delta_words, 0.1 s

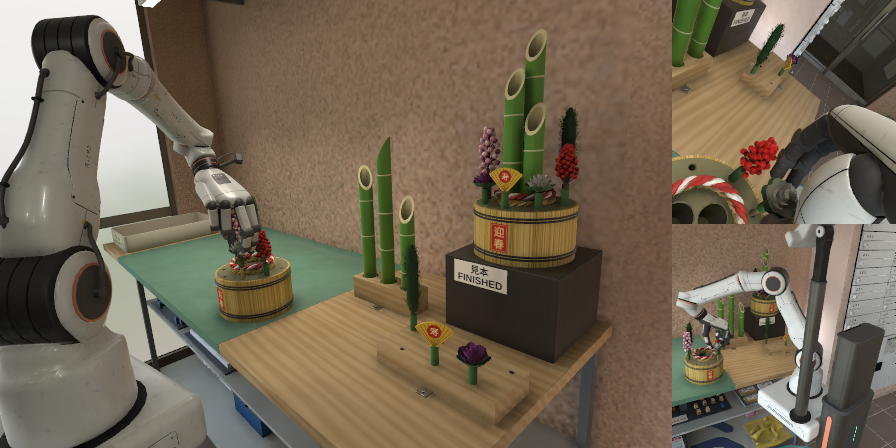R -256 264 944, -1 100 -2, 68 -1 -74, 40, tips 21 36 176, 34 97 177, 9 98 177, -14 60 82, -31 59 74. Base. Camera 461, -2 23 97, 100 7 0

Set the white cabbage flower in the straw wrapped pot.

R down 12 away 1 tipaway 0 close 15t500504499i500499500m500499500r500500500l501500500 B500500500
